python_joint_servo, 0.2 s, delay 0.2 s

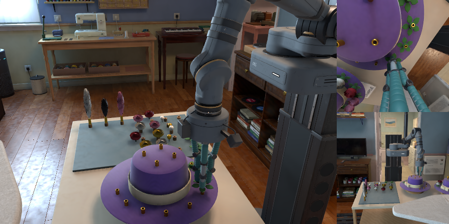R joints -84 67 56 105 -6 22 34, 430 259 870, 0 0 -100, -38 -92 0, 18. Torso joints 864. Camera 652 831 1336, -20 -89 -41, -98 22 0
arm.servo_j([-1.460, 1.173, 0.974, 1.837, -0.111, 0.379, 0.598])
arm.gripper.move(0.018)
torso.move(0.864)

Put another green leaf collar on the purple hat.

arm.servo_j([-1.447, 1.156, 1.000, 1.820, -0.099, 0.378, 0.565])
arm.gripper.move(0.011)
